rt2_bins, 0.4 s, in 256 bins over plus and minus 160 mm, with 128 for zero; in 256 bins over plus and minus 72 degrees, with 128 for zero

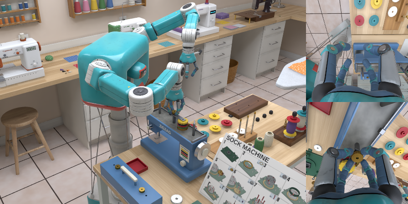R 371 -151 278, 1 1 -100, 76 66 1, 27, tips 0 -20 122, 20 0 123, 0 21 123, -20 0 123. L 367 107 362, 1 0 -100, 98 19 1, 41, tips 0 27 123, 28 0 124, 0 -27 123, -28 0 123. Base. Camera 702 -1425 1058, -29 83 -49, 95 33 0

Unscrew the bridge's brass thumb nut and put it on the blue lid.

0 128 129 128 128 129 40 192 128 128 128 129 128 128 128 128 128 128 128 128 128 128 128 128 128 128 172 128 128 128 128 128 128 128 128 128 128 128 128 128 128 128
